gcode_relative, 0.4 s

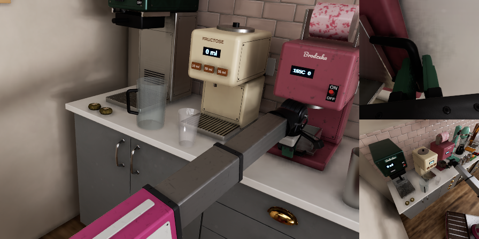R 534 -813 49, 25 -24 -94, -66 66 -35, 13. Camera -403 -229 561, 91 -17 -38, -15 -99 7

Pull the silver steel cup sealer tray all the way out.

G91 G1 X-3.4 Y3.3 Z-0.3 A0.0 B0.0 C0.0 S0.4
